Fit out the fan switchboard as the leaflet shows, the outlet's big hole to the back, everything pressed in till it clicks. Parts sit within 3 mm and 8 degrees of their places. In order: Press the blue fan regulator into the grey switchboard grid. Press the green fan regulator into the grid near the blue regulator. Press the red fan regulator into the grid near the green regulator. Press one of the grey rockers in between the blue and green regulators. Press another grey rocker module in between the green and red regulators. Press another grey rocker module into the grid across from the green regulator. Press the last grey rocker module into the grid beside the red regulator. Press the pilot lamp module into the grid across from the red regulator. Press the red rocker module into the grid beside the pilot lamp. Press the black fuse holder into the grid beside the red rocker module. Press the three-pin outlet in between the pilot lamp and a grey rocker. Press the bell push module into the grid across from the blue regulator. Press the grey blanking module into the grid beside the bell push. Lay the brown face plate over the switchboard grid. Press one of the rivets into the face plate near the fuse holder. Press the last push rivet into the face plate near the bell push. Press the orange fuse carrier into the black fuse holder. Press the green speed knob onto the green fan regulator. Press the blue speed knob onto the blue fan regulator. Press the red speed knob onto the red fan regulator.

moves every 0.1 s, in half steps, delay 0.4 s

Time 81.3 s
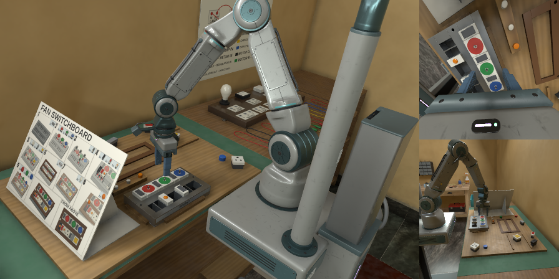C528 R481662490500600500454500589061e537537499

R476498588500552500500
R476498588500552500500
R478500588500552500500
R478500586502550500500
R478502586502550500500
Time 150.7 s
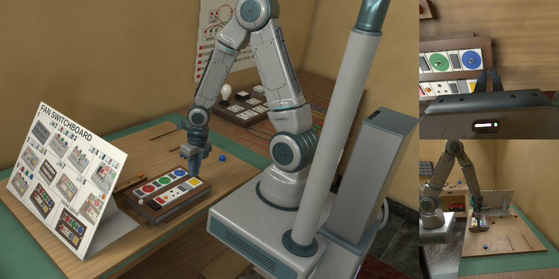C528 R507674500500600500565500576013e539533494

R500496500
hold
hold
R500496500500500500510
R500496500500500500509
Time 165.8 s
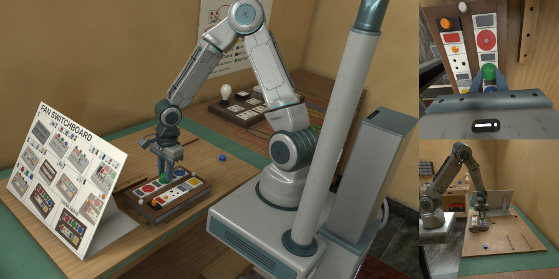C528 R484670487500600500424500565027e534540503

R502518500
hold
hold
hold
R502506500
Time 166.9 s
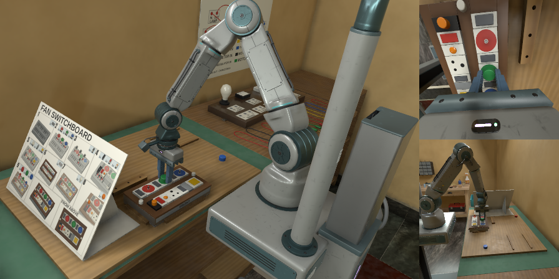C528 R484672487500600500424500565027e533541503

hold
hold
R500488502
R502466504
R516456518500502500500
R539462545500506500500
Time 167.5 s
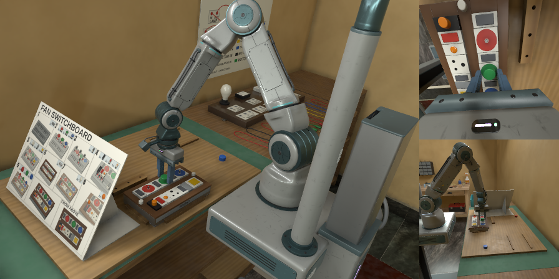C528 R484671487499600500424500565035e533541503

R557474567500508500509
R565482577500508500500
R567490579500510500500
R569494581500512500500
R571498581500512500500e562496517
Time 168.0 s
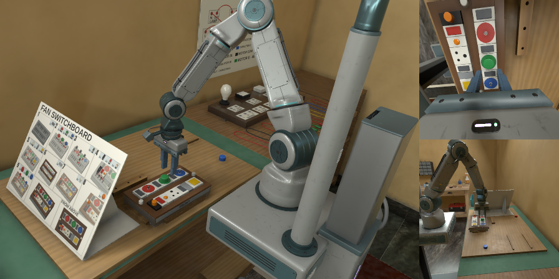C528 R488663492500600500425500567035e542536502

R571500579500512500500
R569504579500512498500
R569506579500512498500
R569508581500510500500
R569510581500510500500
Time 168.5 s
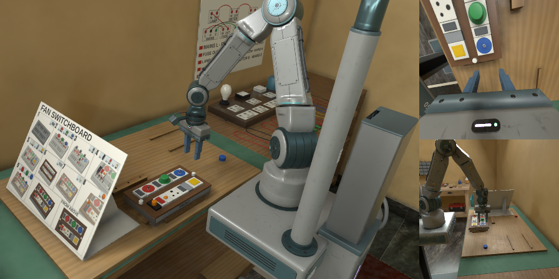C528 R506661513499600500432499574044e560532505

R563516573500510500500
R553520563502508500500
R541524549
R529528535500502498500
R518524520500502498500
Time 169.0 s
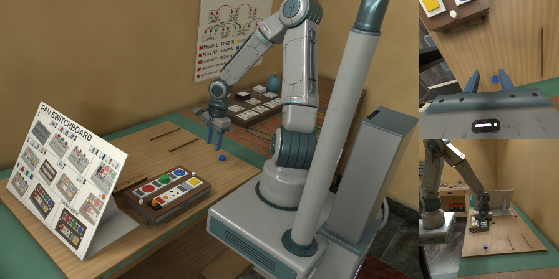C528 R525662535499600499440500580044e573534511

hold
hold
hold
hold
R500516500
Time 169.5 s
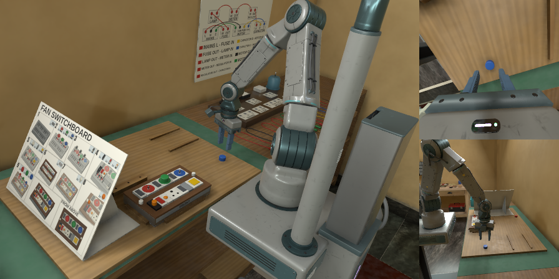C528 R535669547500600499444501583044e578539518

R500532500
R498540500
R498538500
R500534500
R500530500
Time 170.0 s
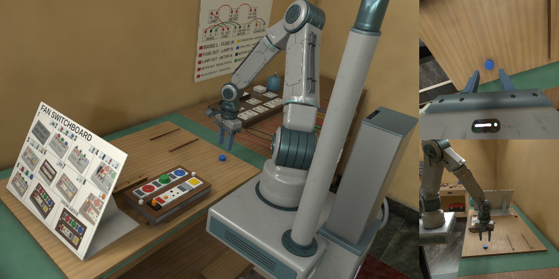C528 R535669547500600500444500583044e577540519

R500526500
R500518500
R500512500e502508508
R500506500e504506506
hold
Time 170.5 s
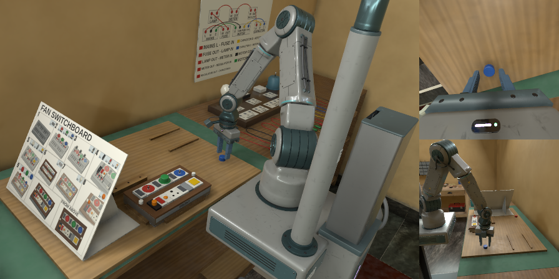C528 R535679547500600500444500583044e573545525

R500500500
hold
R500500500500500500460
R500500500500500500460
R500500500500500500468
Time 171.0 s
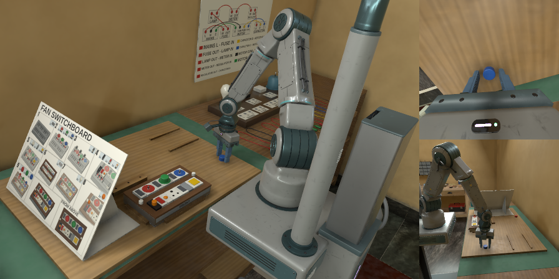C528 R535683547500600500444500583044e572547527

hold
R500486500
R500462500
R494438492
R484424480500496502500
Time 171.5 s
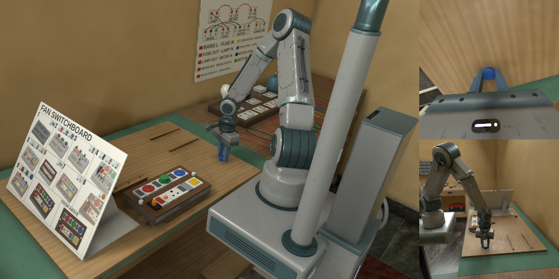C528 R535683547500600500444500583026e572547527

R467426461500492500500
R451440441500490500500
R437458427498488500500
R431470421498486500500
R431480419500486500500
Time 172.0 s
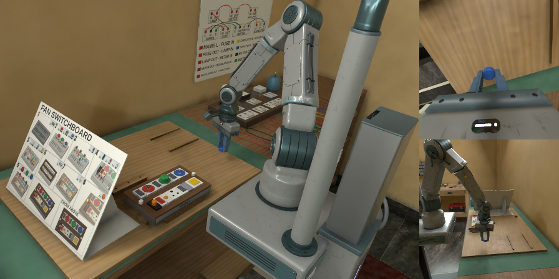C528 R533669544499600500442499582026e576540519

R432488417500486500500
R429496419498486500500
R429504421498486500500
R435512425500488500500e446510501
R443516433500490502500
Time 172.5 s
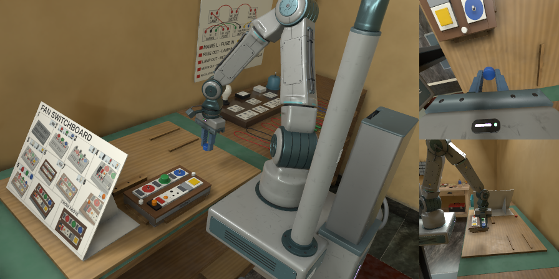C528 R515660524500600501433500574026e569532507

R457522447
R471530465500496500500
R484526480
R494512492
R500502498
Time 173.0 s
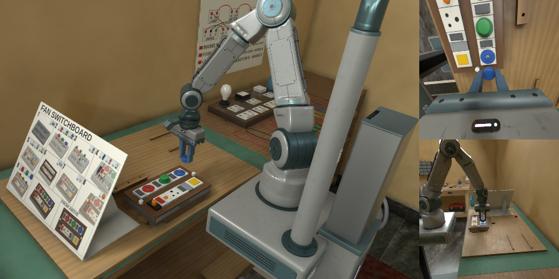C528 R498662504500600500425500566026e554534505

hold
hold
R500504502
R502510500
R500514500
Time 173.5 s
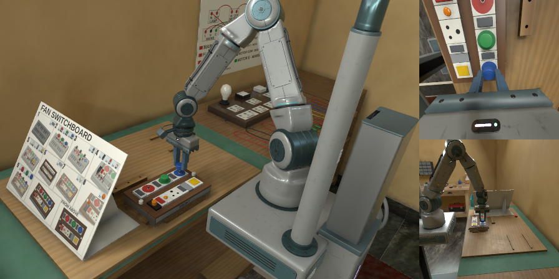C528 R495666500500600500424500566026e547536506

R500514500
R500512500
R500512500
R500514500
R500514500
R500512500
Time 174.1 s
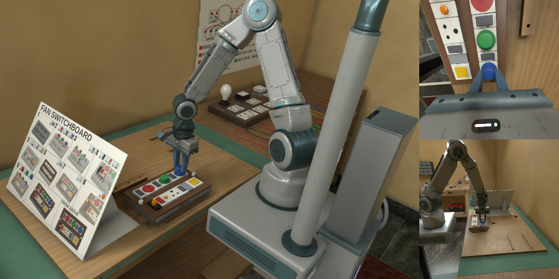C528 R495669500500600500424500566026e545538507

R500516500
R500518500498500500500
hold
hold
R500506500
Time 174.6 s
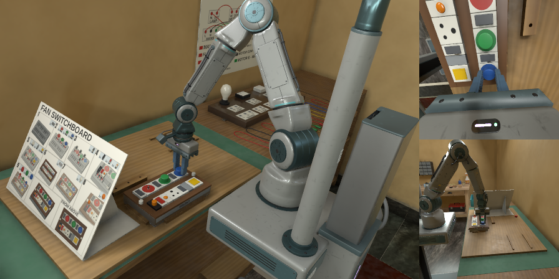C528 R495671500500600501424499565026e543539507

R500498500
R500496500
hold
hold
R500496500500500500510
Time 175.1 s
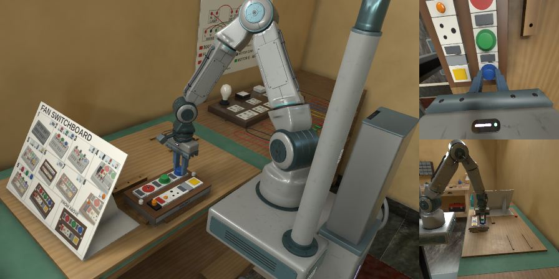C528 R495671500500600500424500565026e543539508

R500496500500500500509
hold
hold
R498488500
R492464502
R470454507500504502500
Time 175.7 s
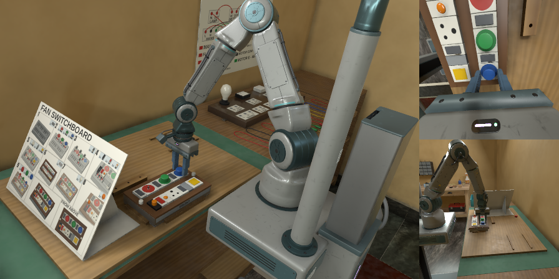C528 R495671500500600500424500565036e543539508

R434464515498508502500
R404480522496512502509
R390488524494516504500
R388492524496518506500
R388494524496518506500e447548527
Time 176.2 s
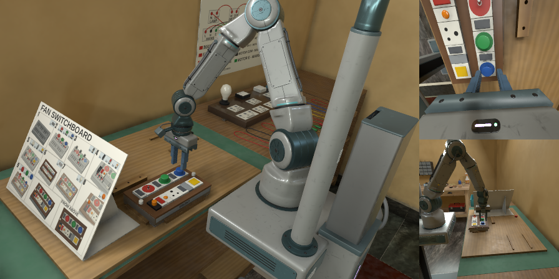C528 R493664501499600500425499566035e547537506

R388498524496520506500e446552525
R388500526496520508500
R388500526496520508500
R386502524496520508500
R386506524496522508500
